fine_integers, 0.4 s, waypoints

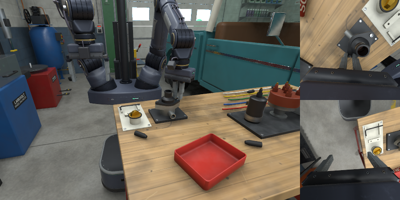R 483 -105 1016, 0 0 -100, 0 100 0, 110. L 478 232 926, 0 0 -100, -67 -74 0, 15. Base. Camera 1081 47 1187, -91 10 -41, 11 99 0
48344,-10525,101643,-2,-31393,16,11000,47767,23249,92553,29246,-11351,-31,1461,0,0,0

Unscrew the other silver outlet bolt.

48332,-10514,101652,-1,-31407,11,11000,47737,23153,95971,26523,-16802,59,1461,7,4,-1
